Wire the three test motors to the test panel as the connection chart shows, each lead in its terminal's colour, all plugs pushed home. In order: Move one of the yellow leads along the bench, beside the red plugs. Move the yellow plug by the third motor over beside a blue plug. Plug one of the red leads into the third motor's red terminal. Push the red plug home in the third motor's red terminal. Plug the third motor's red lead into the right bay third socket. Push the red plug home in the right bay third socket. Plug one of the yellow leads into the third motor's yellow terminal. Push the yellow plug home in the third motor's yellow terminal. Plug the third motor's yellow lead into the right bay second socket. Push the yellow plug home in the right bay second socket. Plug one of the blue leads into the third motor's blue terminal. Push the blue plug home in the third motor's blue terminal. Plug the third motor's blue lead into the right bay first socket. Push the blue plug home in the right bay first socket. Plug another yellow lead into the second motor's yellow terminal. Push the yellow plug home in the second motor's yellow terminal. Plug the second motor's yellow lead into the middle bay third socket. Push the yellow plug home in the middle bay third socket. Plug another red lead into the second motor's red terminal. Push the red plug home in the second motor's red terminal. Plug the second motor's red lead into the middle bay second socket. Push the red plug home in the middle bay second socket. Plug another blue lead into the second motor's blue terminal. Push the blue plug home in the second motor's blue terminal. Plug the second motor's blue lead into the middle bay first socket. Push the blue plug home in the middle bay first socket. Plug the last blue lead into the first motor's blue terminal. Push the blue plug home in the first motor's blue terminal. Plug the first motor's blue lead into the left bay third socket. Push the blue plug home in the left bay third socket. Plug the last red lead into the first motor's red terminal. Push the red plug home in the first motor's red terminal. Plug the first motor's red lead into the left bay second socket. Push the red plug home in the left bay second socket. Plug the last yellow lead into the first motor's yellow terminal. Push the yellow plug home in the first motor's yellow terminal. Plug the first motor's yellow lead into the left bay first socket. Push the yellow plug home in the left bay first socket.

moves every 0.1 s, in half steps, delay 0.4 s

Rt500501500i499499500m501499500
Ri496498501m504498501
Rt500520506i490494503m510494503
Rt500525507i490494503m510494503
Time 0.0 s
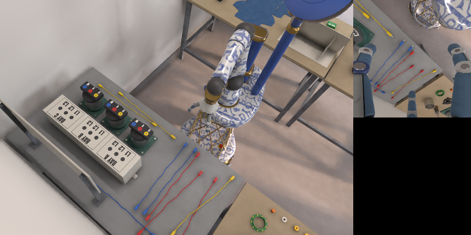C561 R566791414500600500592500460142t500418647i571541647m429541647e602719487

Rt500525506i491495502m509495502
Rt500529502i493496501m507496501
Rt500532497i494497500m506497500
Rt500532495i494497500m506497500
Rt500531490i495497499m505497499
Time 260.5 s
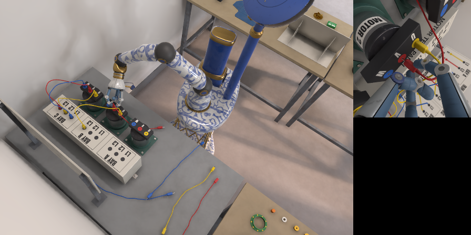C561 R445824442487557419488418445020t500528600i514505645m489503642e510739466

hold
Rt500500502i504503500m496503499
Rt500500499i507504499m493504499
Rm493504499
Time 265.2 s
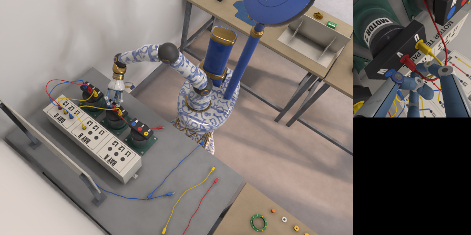C561 R445825442486567427489425434023t500527600i511512643m491512642e514736463

R497496497
Rt500501503m514495492
Rt500501502i485497492
Rt500500499m514497492
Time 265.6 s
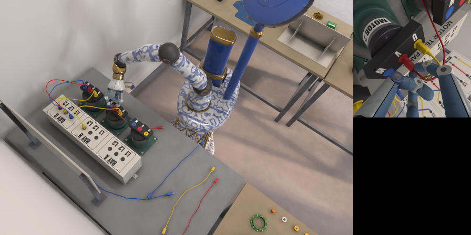C561 R445823441487567427488426434017t500527599i510506642m490506642e515735463

hold
R500504502
R500510502
R501520504
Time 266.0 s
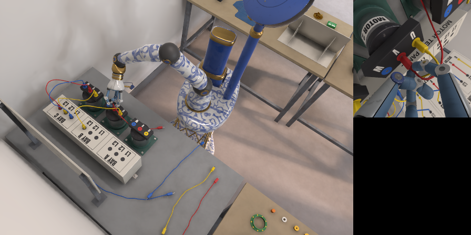C561 R444823441487568428488426433016t500527600i510503642m491503641e515735463

R501532504
R498532500t500501502i485493491m514493491
R495526497i485492491m514492491
R500526498t500501503
R504526501
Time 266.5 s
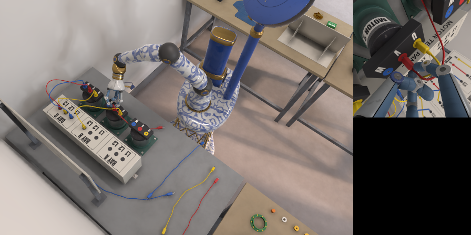C561 R444825441487567427488426434018t500527599i510508643m491507642e514735463

R502524500t500500498
R496522499t500499497
R498522492
R501520487
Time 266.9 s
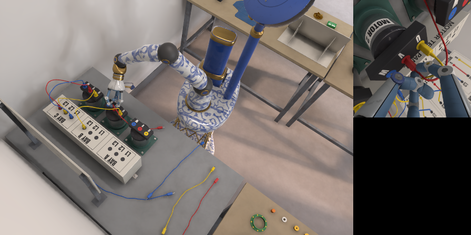C561 R445825442486567427489425434023t500528602i511512643m491512642e514736463

R501510487
R499498488
R498490492
R497488495
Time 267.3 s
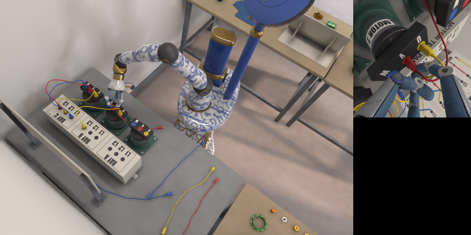C561 R445826442486566427489425435024t500528599i510513643m491512642e513736464

R500492498t500501503i485496492m514496492
R500494500i485499492
Rt500500499m513500493
Ri486500493
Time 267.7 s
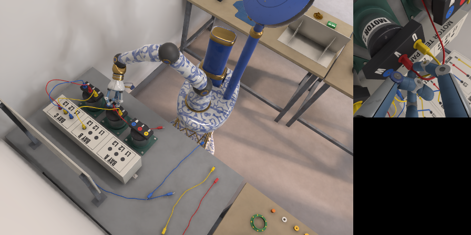C561 R445824441487567427488426434016t500527599i510504642m491503641e515735463

hold
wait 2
R500494502
hold
hold
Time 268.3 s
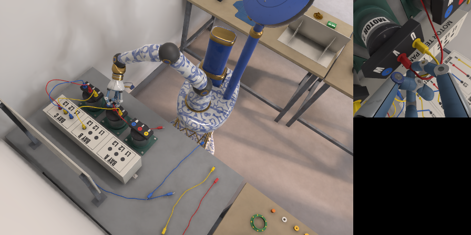C561 R444823441487568428488427433014t500528599i509502642m492501640e515735463

hold
Rt500501503i507504499m493504499
R500496502t500500501
Rt500500499i507504499
Rt500500499i509505501m491506502
Ri508506504m492507505
Ri504505504m496505504
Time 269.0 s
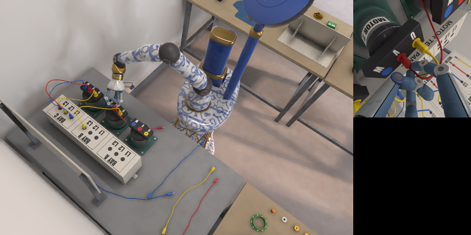C561 R444823441487568428488427433015t500528600i510502641m491501640e516734463

Rt500500501i500503503m500502503
Rt500500501i499501503m501501503
Rt500500502m500501503
hold
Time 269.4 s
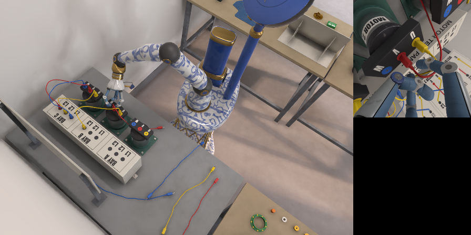C561 R444822441487568428488427433032t500528600i521509643m480509642e516734463

hold
Rt500500501
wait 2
R500502500
R500502498
hold
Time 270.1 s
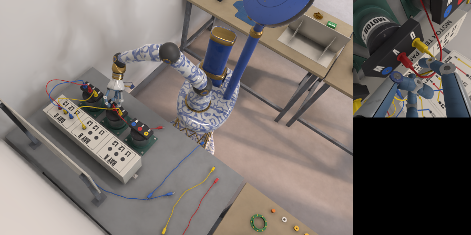C561 R444822441487568428488427433034t500528602i520511646m480511647e516734463

hold
hold
R504486520
R507468539502500500500
R512446553510500498500
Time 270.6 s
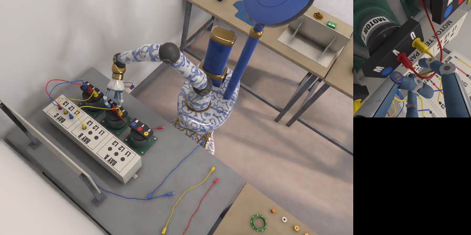C561 R444823441487568428488427433034t500528603i520511646m480511647e516734463

R517436549518502496500
R532448534523510495500
R548472512525518494500
R560494493525524492500
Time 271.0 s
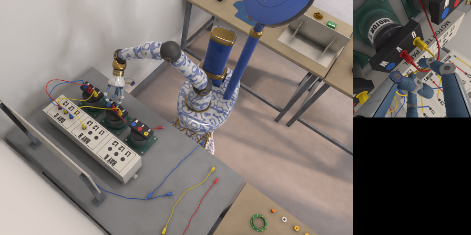C561 R446817448487570430487429431033t500528603i520511646m480511647e519732465

R564508484525528492500
R563516480524530490500
R561522480523530491500
R558530483522528489500
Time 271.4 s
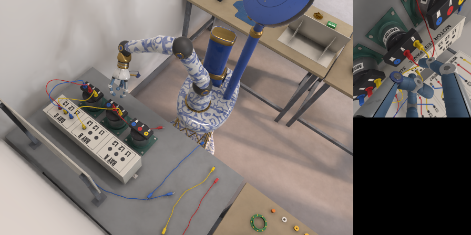C561 R453810452484580442478440423033t500528603i520511646m480512647e530726464

R552536486522530487500
R547546490519530485500
R543552492517530486500
R545552490517530486500
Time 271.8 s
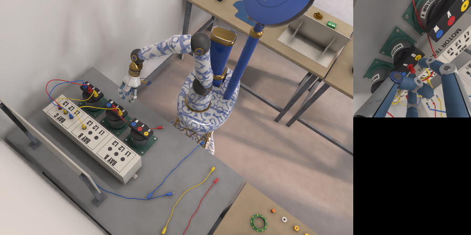C561 R466814449478589460458455422033t500528603i520511646m480512647e549719466

R546548486517532484500
R549542483516532482500
R551538480516532482500
R554532476514532480500
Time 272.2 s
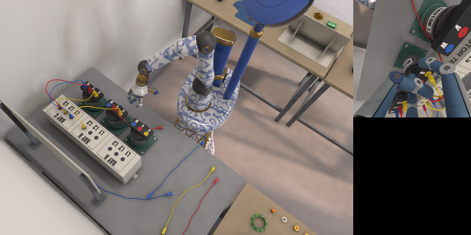C561 R476825447481595477437470428033t500528603i520511646m480512647e555718468

R557530473512530479500
R557528473512530479500
R559526472512530479500
R559526470509532477500
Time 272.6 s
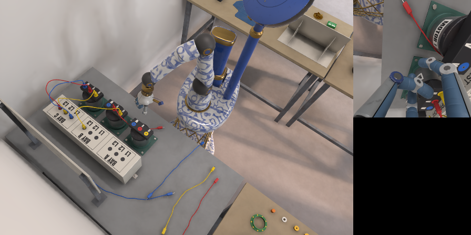C561 R489834443491599494418489444033t500528603i520511646m480512647e553719464

R557530471507530478500
R548544477504524483500
R540556485503518485500
R525558492502510491500
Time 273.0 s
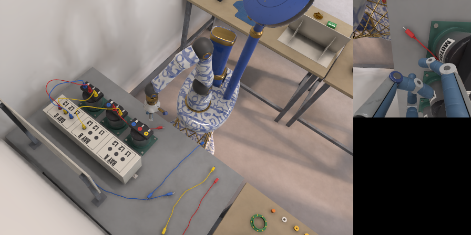C561 R500840438503600502408504461033t500528603i520511646m480512647e552720459

R512550497
R504530501
R500510502498500500500
hold
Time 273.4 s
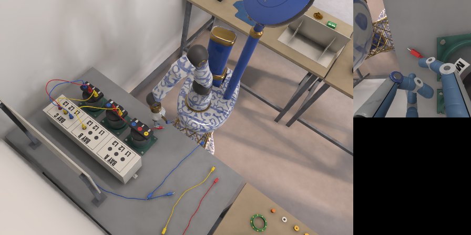C561 R510850434516599504404517477033t500528603i520511646m480512647e546722451

hold
R500518498
R500536498
R500542498
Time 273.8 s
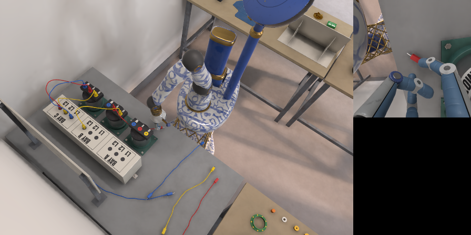C561 R511855434517599504404517477033t500528603i520511646m480512647e542725446

R502538500
R504532501
R504526501
R502514502e491508488
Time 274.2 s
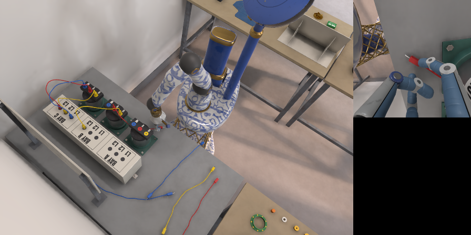C561 R511861433517598504404517477033t500528603i520511646m480512647e537728442

Ri499501500e499504494
Ri499502501
Ri499503502m500501502
Ri492498501m507496501
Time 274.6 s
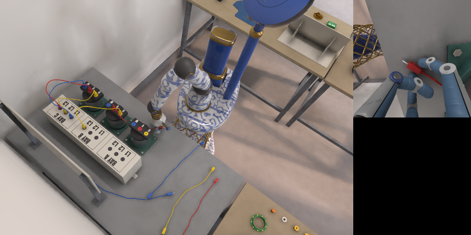C561 R511866434516599504404517477033t500528603i520510646m480511646e533730439

Ri488495497m510495499
R502506502i488496496
Ri495498498m503499499
Ri493498498m503499499
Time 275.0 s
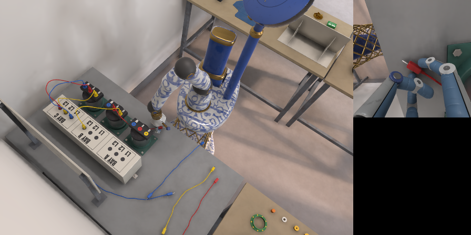C561 R511866433516599504404517477033t500528603i520510647m480511647e534730439

Ri492498497
Ri491498497
Ri491498497
R502502500500500498500i491498497m503499500
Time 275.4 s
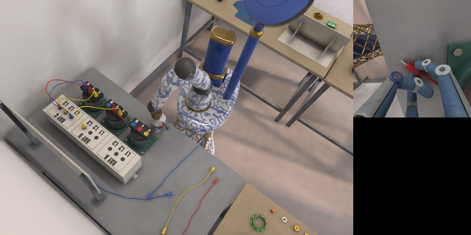C561 R511866434516599504404517477023t500528603i513507646m486507646e533730439

hold
hold
Rt500500499i492499497m503499499
hold
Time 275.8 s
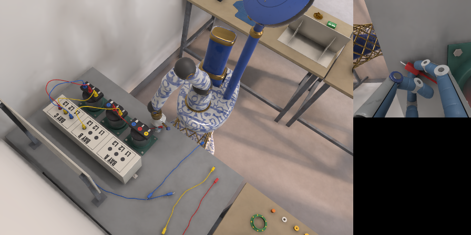C561 R511866434516599504404517477022t500528603i511506646m486507646e533730439

R502500502
R504488507500506498500t500500501m503499500
R503476514500512500500i492500497
R497480515500520500500m505499498
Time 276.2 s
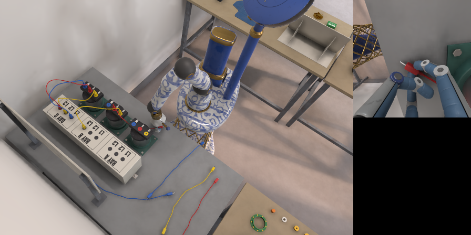C561 R511866433516599504404517477022t500528602i511506646m485507646e533730439

R491492514500524500500i493499497m507498497
R487498513500528500500t500500498i492499497
R489500515500528500500
R489500515500528500500
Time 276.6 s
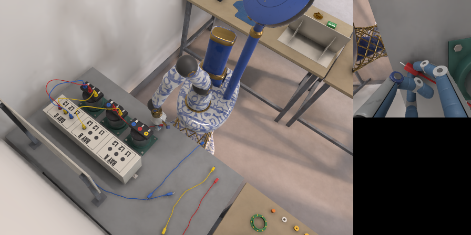C561 R512863435517599503403517483022t500528603i509506646m483507648e535729441

R489500515500528500500
R489498515500530500500
R489498515500528500500
R489500515500528500500
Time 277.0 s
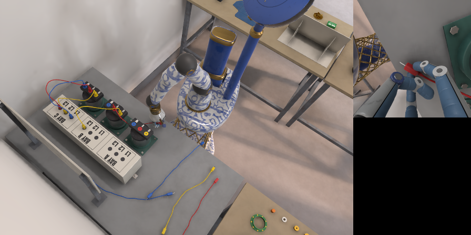C561 R509863439517599499402517505022t500528601i508506646m483507647e534728443

R489500515500528500500
R491500514500530500500
R489500515500528500500
R489500515500528500500
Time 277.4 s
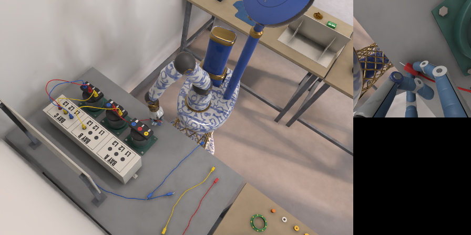C561 R506863442517598495405517525022t500528601i508506646m483507647e533728445

R490502512500526500500
R497514513500518502500
R503524512500510502500
R504518507
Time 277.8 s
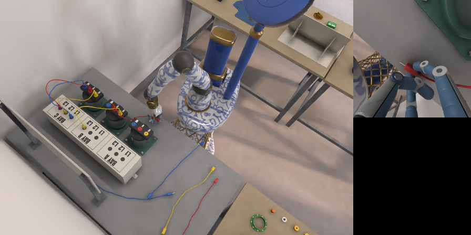C561 R504863444516598492411518542022t500528601i508506646m483507647e531729446

hold
R500502500500500500500t500500502
hold
R502502500t500500499i507504499m496502500
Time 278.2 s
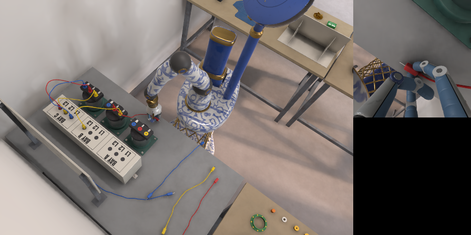C561 R504866447514599490417517553022t500528601i508506646m483506647e528730447

R502502500m493505500
Ri507504499m492506500
Ri507504499m490506501
Rt500500501i507504501m490506503
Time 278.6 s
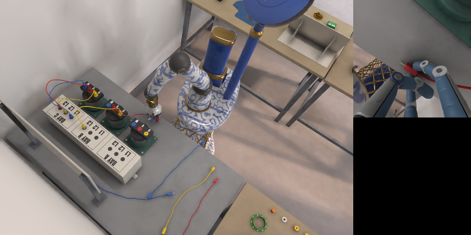C561 R504866447514599490417517553022t500528602i510506646m483506646e528730447

Ri504503501m493504504
Rt500500502i502501501m499500503
Rm504497502
Rm507496501
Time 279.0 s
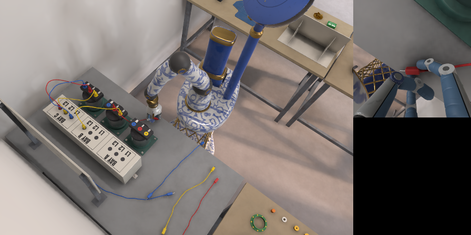C561 R504866447514599490417517553033t500528601i518511644m477510645e528730447

Rm507496501
Rm507496500
Rm504499500
Rm500502500
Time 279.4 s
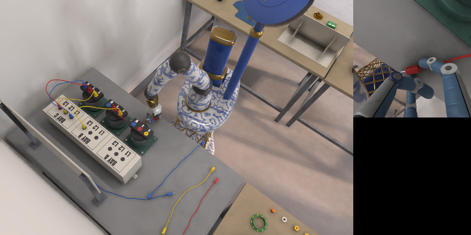C561 R504866447514599491417517553034t500528602i520512645m479508647e528730447

Rm495506499
R500498498m495507499
R498478500m495507499
R496454501500500498500i499500501m496504500
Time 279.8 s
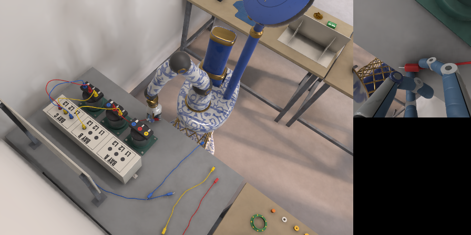C561 R504866447514599491417517553029t500528603i520512645m485504647e528730447

R494444501497494495500m499501501
R490452502496486491500
R488472503495482489500m501499501
R490490502495480487500
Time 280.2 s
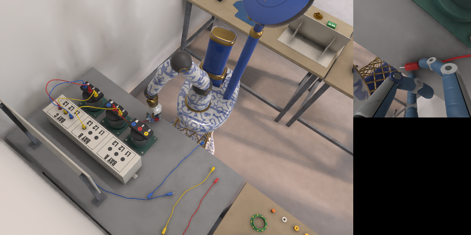C561 R504863447514599490417517553034t500528602i520512645m480511646e529729447

R490500500495478485500m501500500
R488504501495478485500
R490506500495478485500
R490506500495478485500
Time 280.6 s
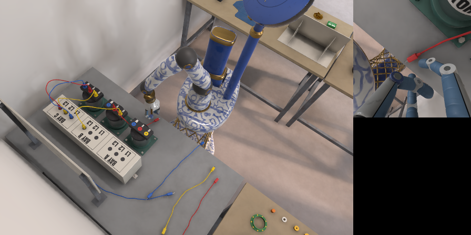C561 R502855447521597489413524544033t500528603i519512646m479511647e534726450

R490506500495478485500
R490506500497480484500
R490504500497480486500
R490504500499480486500
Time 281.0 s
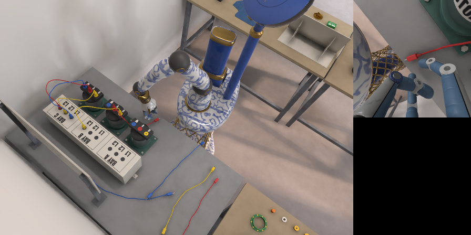C561 R500856447535593490411536526033t500528603i519512646m480512647e525731447

R492504500499482488500
R494504499500486490500
R498502500499492494500
R500502500500496498500
